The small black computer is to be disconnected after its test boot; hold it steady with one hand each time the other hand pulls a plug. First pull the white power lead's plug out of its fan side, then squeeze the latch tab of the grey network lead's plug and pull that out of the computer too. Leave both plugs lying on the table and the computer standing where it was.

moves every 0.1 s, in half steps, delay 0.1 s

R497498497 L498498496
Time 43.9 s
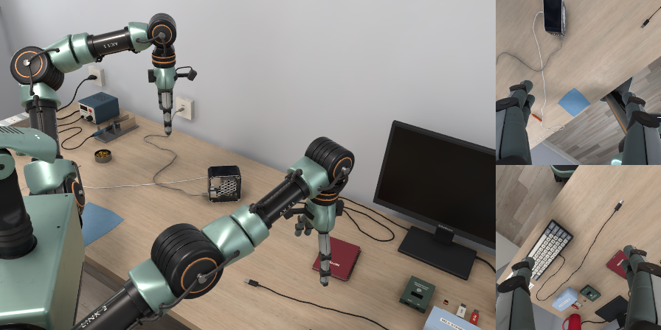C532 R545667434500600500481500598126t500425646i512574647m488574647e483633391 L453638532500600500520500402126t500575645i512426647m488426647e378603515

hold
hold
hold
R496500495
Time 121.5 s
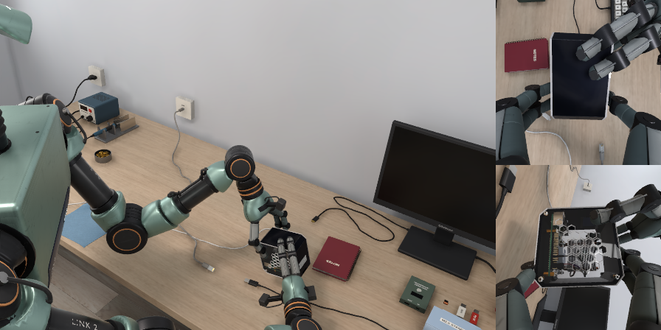C532 R537698460497503600473404502098t500442646i512557647m488557647e468671374 L527693471540590485445511417067t500545645i512460642m488461639e437681465

Li500499501m500498504
Lt500496496i500501501m500501500
Lt500494502i500508500m500507498
Lt500484501i500517496m500515496
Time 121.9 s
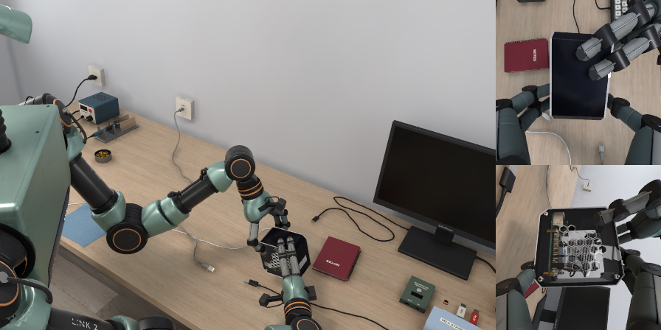C532 R537698460497503600473404502098t500442646i512557647m488557647e468671374 L527693470540590485445511417064t500541639i512460639m488459642e437681465

Lt500473495i500523493m500522494
Lt500470492i500524493m500522494
Lt500471490i500523492m500522493
Li500523492
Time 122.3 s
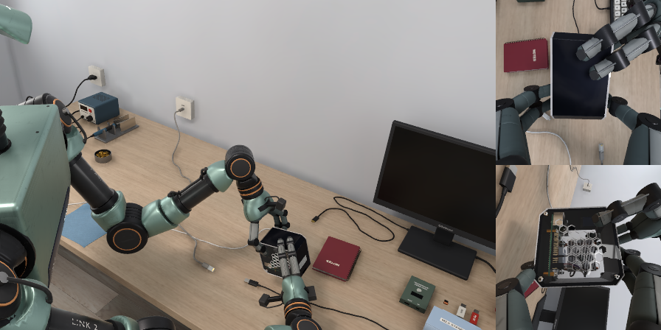C532 R537698460497503600473404502098t500442646i512557647m488557647e468671373 L527693470540590484445510417059t500539641i512462638m488462641e437681465

hold
hold
Lt500471490m500521494
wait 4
R497496499499502503500 Li500523492
hold
hold
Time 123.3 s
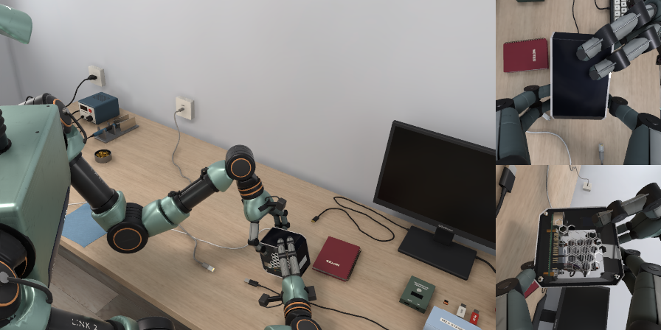C532 R537698460497503600473404502098t500442646i512557647m488557647e468671374 L527693470540590484445510417059t500539641i512463638m488463640e437681465

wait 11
Li500523491
hold
Lt500471491
hold
Li500523492
hold
hold
hold
hold
hold
hold
hold
L498500501
hold
hold
L498498501
Lm500521495
hold
R499498498500500500500t500526500i500479500m500478500
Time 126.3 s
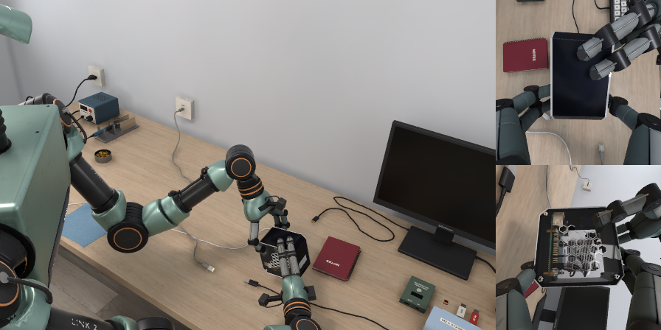C532 R537698460497503600473404502098t500442646i512557647m488557647e468671374 L527693471540590484444510417059t500539641i512463637m488463640e437681466

Rt500507501i500494501m500494501
Rt500499500i500501500m500501500
Rt500498500i500502500m500502500
Rt500498500i500503500m500503500
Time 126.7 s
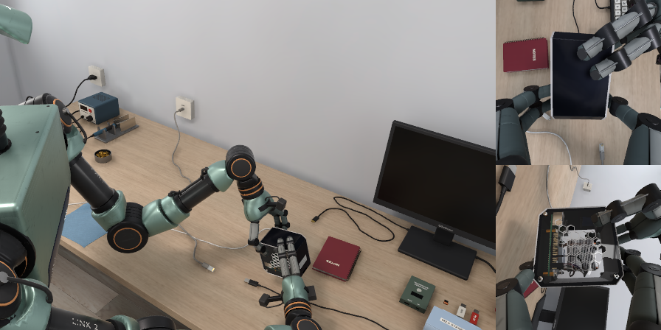C532 R537698460497503600472404502102t500439645i512559647m488558647e468670374 L527693471540590484444510417059t500539641i512463637m488463640e437681466

Rt500496500i500504500m500504500 Li500523492
Rt500488500i500513500m500513500 Lm500520495
Rt500488500i500511500 L499496498
hold
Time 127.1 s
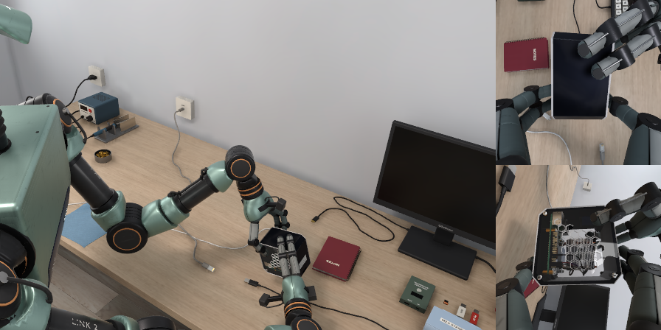C532 R537698460497503600473404502120t500430646i512568647m488568647e468671374 L527693471540590485445510417059t500540641i512463637m488463640e437681466

Rt500498500m500502500 Lt500470490
Rt500501500
hold
R496496495t500501500
R497496486
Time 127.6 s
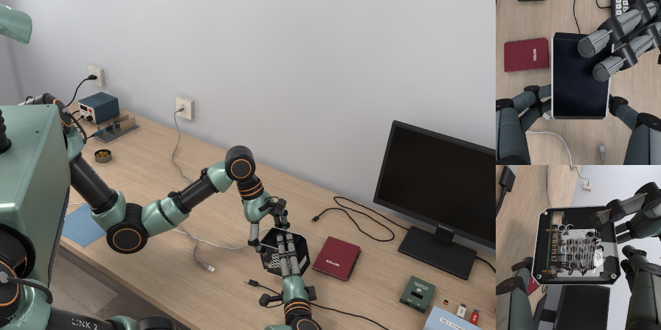C532 R537698460497503600473404502126t500427645i512572647m488572647e468671374 L527693471540590485445511417059t500540641i512463637m488463640e437681465

R498496475 L498496501
R500496457 L497496508
R500492442 L495496519500498500500
R499488435 L489496537500496500500
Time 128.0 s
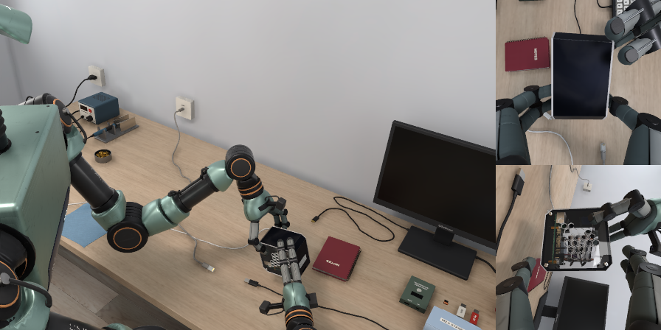C532 R537697451498503600473404503126t500427645i512572647m488572647e465675369 L527693473540590485445510417059t500540641i512463637m488463640e437681468

R502484436 L479494554498492501500
R500478437 L465494573497486503500
R500474437 L456492583498480505500
R499472440 L455490584498478505500
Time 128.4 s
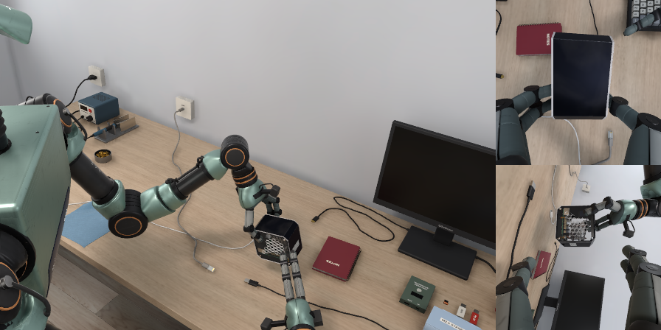C532 R538694439498503600473404503126t500427645i512572647m488572647e463678362 L522693486539591487452508413059t500540641i512463637m488463640e433682479

R500474444 L454490582496478506500
R500480457 L453490584496478506500
R499488472 L452492587498478505500
R497492488 L453494586498480505500
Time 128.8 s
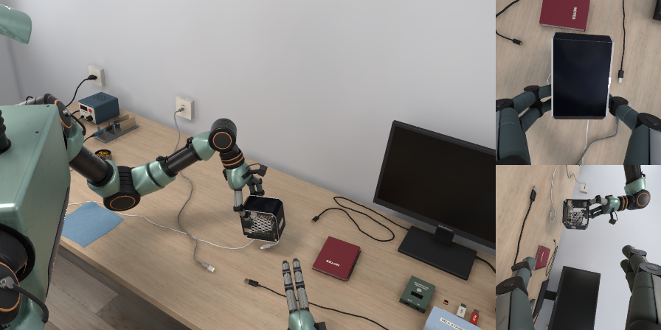C532 R538690428498503600473404503126t500427645i512572647m488572647e461680355 L513691505537593491467504406059t500540641i512463637m488463640e424678500

L453494586498480505500
R497498499 L455500584498480505500
L455502586498480505500m500519496
L458506582498480505500
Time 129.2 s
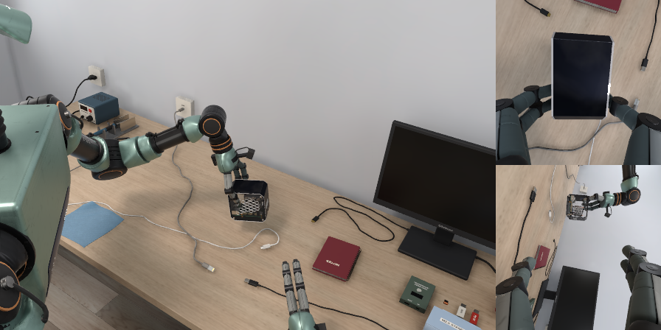C532 R538689428497503600473404502126t500427645i512572647m488572647e461680354 L502692526533594495483501401059t500540641i512463637m488463640e408664523

L457508585498480505500i500522492
L457508585498480505500
L457508585498480505500
R498498496 L459508580498482505500
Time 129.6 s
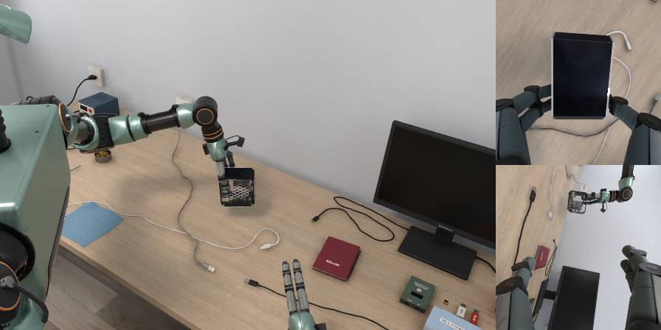C532 R538689428497503600473404502126t500427645i512572647m488572647e461680354 L494694543529596498497499400059t500540641i512463637m488463640e401655531

L461510574500484504500
L467514561500486504500
L474518547499488503500
L480520536501492502500
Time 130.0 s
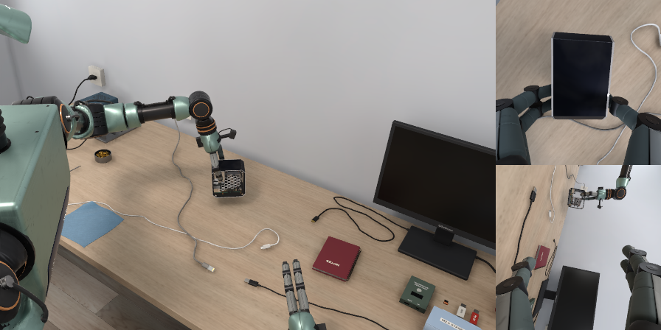C532 R538689428497503600473404502126t500427645i512572647m488572647e461680354 L487699560526597499510497401059t500540641i512463637m488463640e396646536

L485520526501494502500i500522491
L489516515
L493506509502498499500
L494500502502498499500i500522492
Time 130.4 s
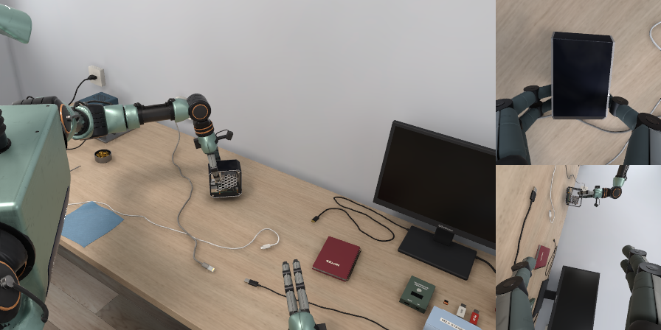C532 R538689428497503600473404502126t500427645i512572647m488572647e461680354 L485703565525597500512497401059t500540641i512463636m488463640e396647535

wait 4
R499498498
hold
R499498498
hold
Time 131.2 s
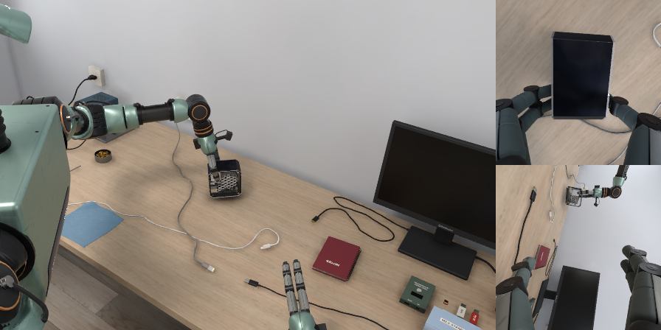C532 R538689428497503600473404502126t500427645i512572647m488572647e461680354 L485703565525597501513497401059t500540641i512463636m488463640e396647535

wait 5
L499496498
L499498498500500500500
L498500496499500503500
L498504496500498504500
L498508496498498505500
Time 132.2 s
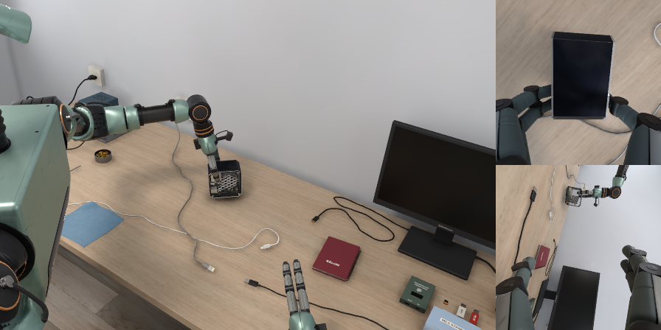C532 R538689428497503600473404502126t500427645i512572647m488572647e462680354 L485704565524597500513497401059t500540641i512463636m488463640e397648535

L498510496498498505500
L501510497498498505500
L500506496
L498502496499500503500
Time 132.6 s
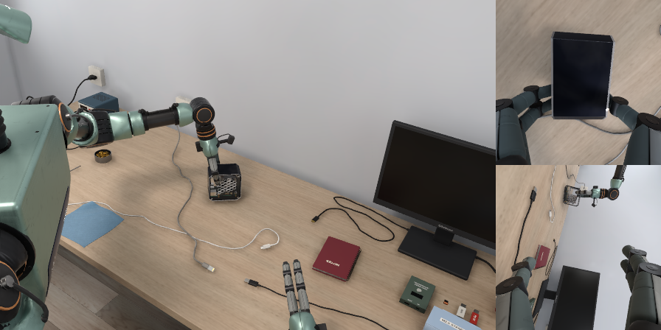C532 R538689428497503600473404502126t500427645i512572647m488572647e462680354 L485707565519598499515496401059t500540641i512463636m488463640e401652533

hold
hold
L499496498
hold
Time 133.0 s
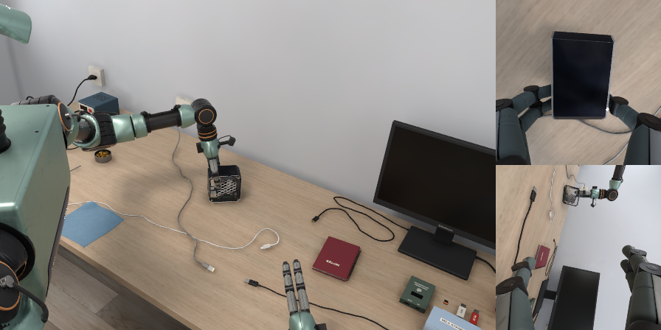C532 R538689428497503600473404502126t500427645i512572647m488572647e461680354 L485708565518598498515496401059t500540641i512463636m488463640e402653532

R499498498
Lt500478494i500516495m500513498
Lt500493499i500505499m500504500
Lt500501501i500499501m500499501
Lt500502503i500498504m500498504
Lt500503505i500497505m500498505
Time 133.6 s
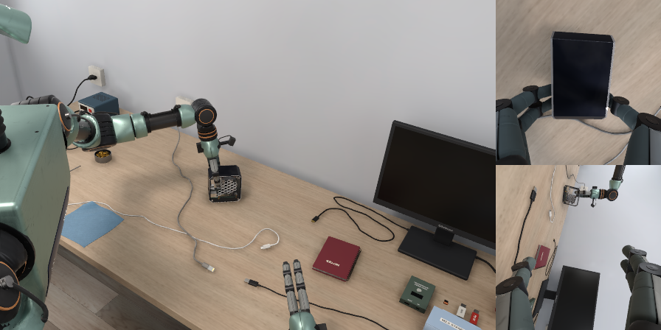C532 R538689428497503600473404502126t500427645i512572647m488572647e462680354 L485708565518598498515496401063t500542642i512462637m488461641e402653532

Lt500504504i500496508m500497505
Lt500512502i500487507m500488503
Lt500510500
Lt500507499
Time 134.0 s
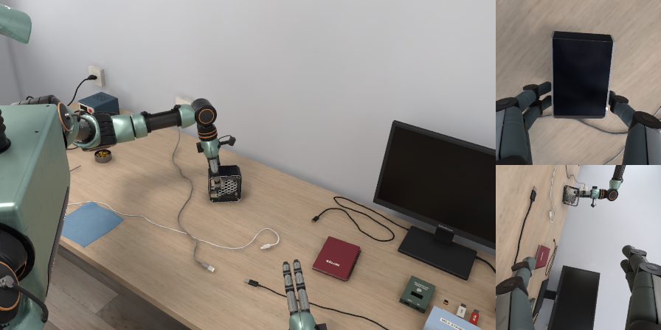C532 R538689428497503600473404502126t500427645i512572647m488572647e462680354 L485708565518598498515496401080t500550647i512452646m488454647e402653532

Lm500496500
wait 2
Lt500503500i500497500m500496500
L497490499
L497484499t500503500i500496500m500496500
L498474496t500504500i500496500m500496500
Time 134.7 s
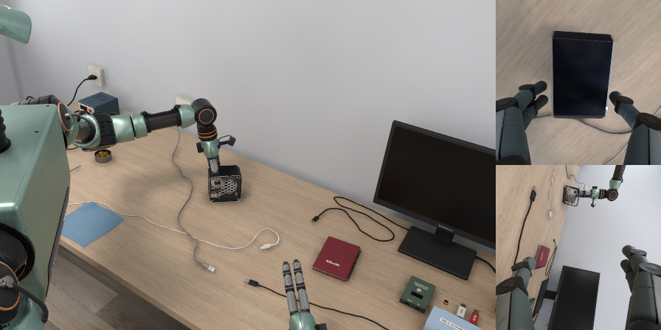C532 R538689428497503600473404502126t500427645i512572647m488572647e462680354 L485707565518598498515496401093t500556646i512446647m488445647e402653532

L498464496t500504500i500496500m500496500
L497456499t500505500i500495500m500495500
L497450499
L498440496t500505500i500495500m500495500
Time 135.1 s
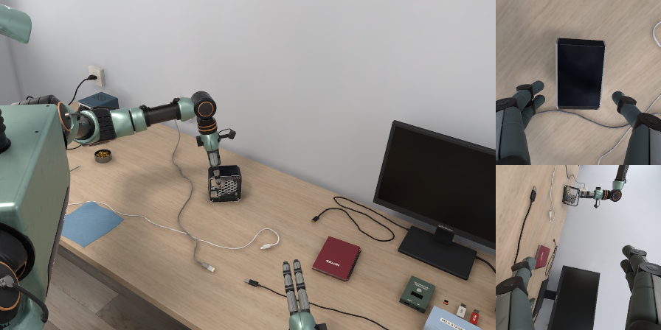C532 R538689428497503600473404502126t500427645i512572647m488572647e462680354 L485700565518598499515496401102t500560646i512441647m488441647e401650534

L498432496
L499422498t500505500i500495500m500495500
L497418499
L497420497t500505500i500495500m500495500
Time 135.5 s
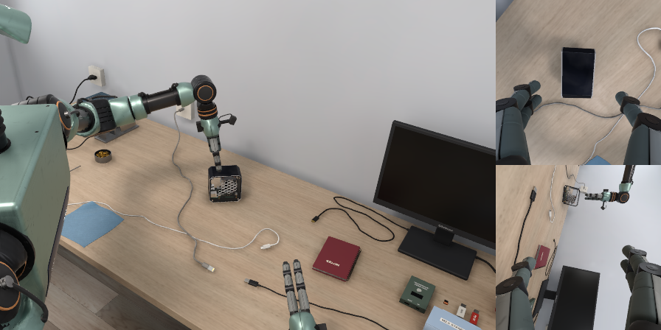C532 R538689428497503600473404502126t500427645i512572647m488572647e462680354 L485686565518598499515496401113t500566646i512436647m488436647e401644537

L497428497
L497446499t500505500i500495500m500495500
L497466499
L497484497
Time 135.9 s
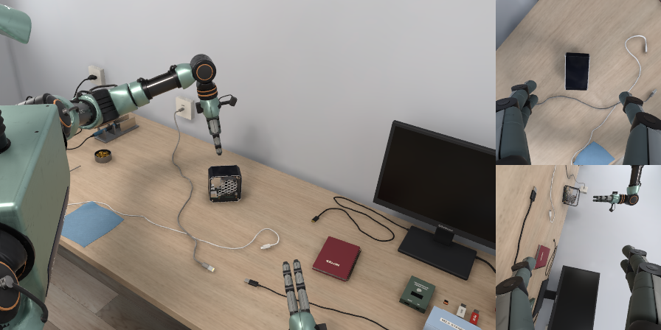C532 R538689428497503600473404502126t500427645i512572647m488572647e462680354 L485672565518598499515496401124t500571646i512430647m488430647e403638539

L498494496
hold
hold
hold
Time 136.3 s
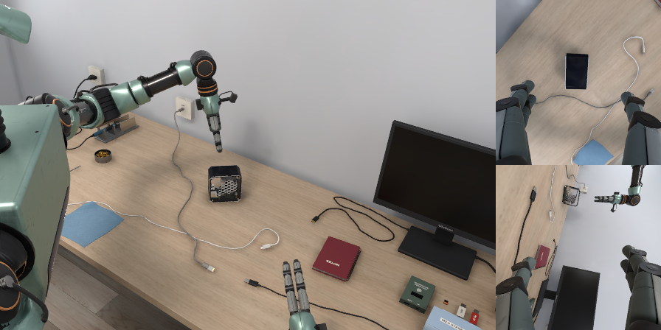C532 R538689428497503600473404502126t500427645i512572647m488572647e462680354 L485670565518598498515496401126t500573646i512428647m488428647e403638539

hold
L497496497
hold
hold
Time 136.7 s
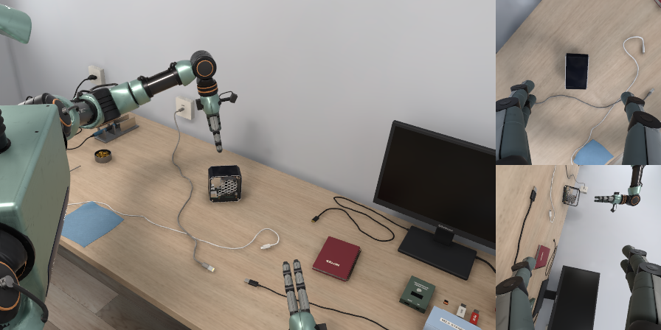C532 R538689428497503600473404502126t500427645i512572647m488572647e462680354 L485670565518598498515496401126t500573646i512428647m488428647e403638539

hold
hold
hold
hold
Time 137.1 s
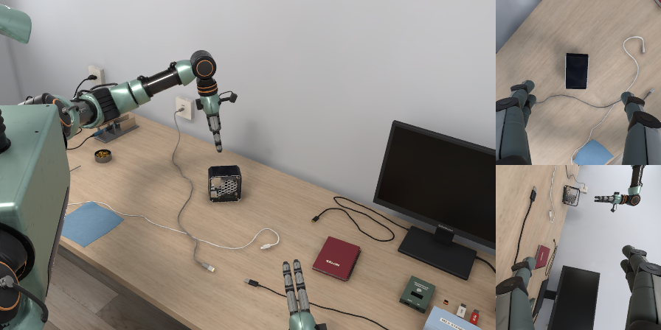C532 R538689428497503600473404502126t500427645i512572647m488572647e462680354 L485670565518598498515496401126t500573646i512428647m488428647e403638539

done
